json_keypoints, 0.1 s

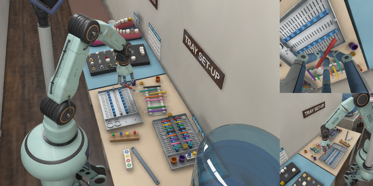R 308 313 107, 2 1 -100, 80 60 2, 12, tips 0 -16 147, 11 7 147, -11 7 147. Base. Camera 212 -934 1168, 10 73 -67, 99 -16 -2
{"arm": {"points": [305.8, 311.6, 227.3, 295.1, 302.9, 107.0, 320.9, 322.1, 107.6], "thumb": [0.0, -16.0, 146.5], "index": [11.5, 6.7, 147.2], "middle": [-11.1, 6.7, 146.5]}, "base": [0.0, 0.0, 0.000]}

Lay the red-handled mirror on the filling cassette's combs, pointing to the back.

{"arm": {"points": [294.9, 319.0, 226.3, 289.8, 312.9, 106.1, 304.1, 327.6, 106.5], "thumb": [0.0, -9.0, 143.3], "index": [8.1, 2.5, 145.2], "middle": [-6.7, 1.4, 143.5]}, "base": [0.0, -0.1, 0.000]}
